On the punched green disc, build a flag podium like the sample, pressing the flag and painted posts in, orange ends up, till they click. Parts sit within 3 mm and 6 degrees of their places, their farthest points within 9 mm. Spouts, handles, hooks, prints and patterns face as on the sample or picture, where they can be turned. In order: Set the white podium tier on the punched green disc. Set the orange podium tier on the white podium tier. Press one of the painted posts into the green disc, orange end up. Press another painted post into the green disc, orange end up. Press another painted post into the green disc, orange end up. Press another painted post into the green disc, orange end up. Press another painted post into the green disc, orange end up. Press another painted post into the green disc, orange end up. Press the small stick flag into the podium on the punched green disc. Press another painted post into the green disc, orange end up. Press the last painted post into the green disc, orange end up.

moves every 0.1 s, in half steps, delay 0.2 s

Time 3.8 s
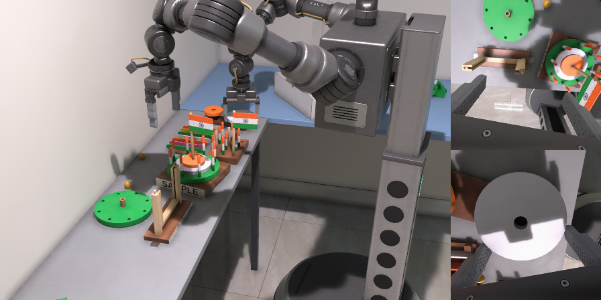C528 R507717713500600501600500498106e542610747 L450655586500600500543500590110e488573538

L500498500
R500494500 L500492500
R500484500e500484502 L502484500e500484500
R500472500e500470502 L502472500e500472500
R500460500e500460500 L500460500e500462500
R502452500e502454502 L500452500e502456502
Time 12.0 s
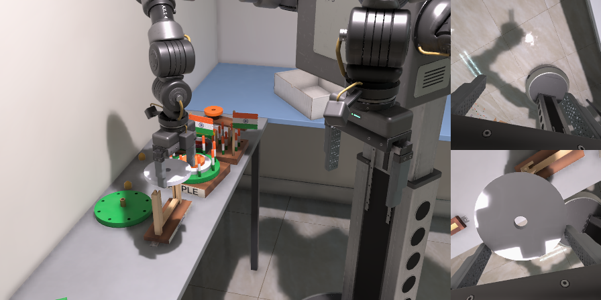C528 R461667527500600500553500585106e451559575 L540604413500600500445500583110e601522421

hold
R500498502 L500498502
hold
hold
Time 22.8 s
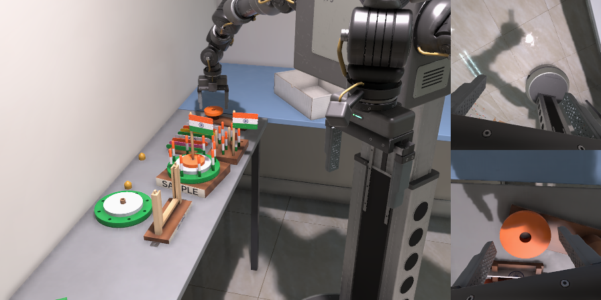C528 R480715736500600500600500498090e499610686 L540603412500600500444500583110e601522420

R500504500
hold
hold
R500500500502500500483
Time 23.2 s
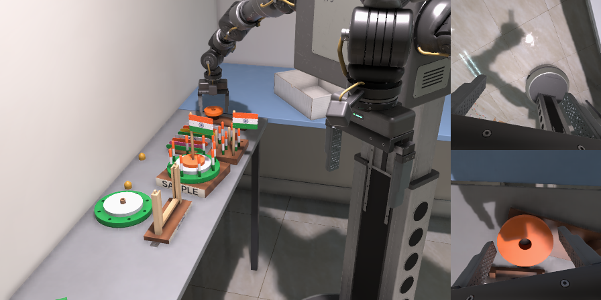C528 R480718736500600500600500498090e504614686 L540603412500600500444500583110e601522420

hold
hold
hold
hold
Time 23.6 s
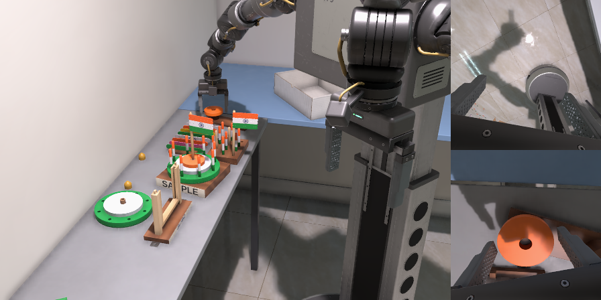C528 R480718736500600501600500498081e502614686 L540603412500600500444500583110e601522420

hold
R498486498
R497472496
R490454490
R490444481e433402500
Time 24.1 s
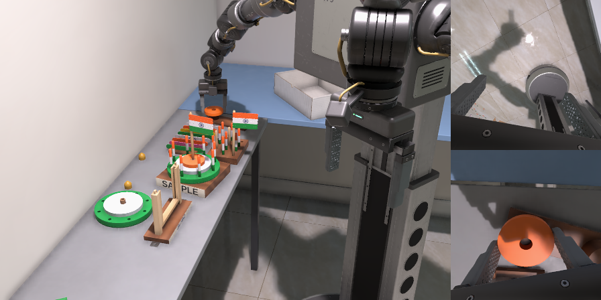C528 R480717736500600500600500498075e501612686 L540603412500600500444500583110e601522420

R483434473e444374506
R473436444
R464442417
R457454400
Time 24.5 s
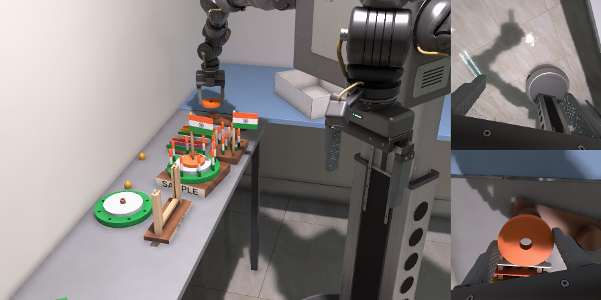C528 R477706733499600501600501498075e488593686 L540603412500600500444500583110e601521420

R452466395
R447476394
R448482398
R446484398
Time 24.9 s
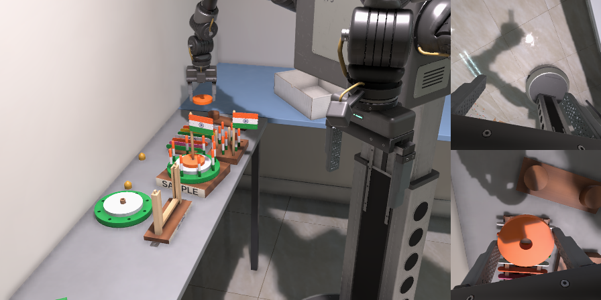C528 R469696714499600501600501498075e489571689 L541603412500600500444500583110e601522420

R446486396
R448486396
R450486395
R450486397
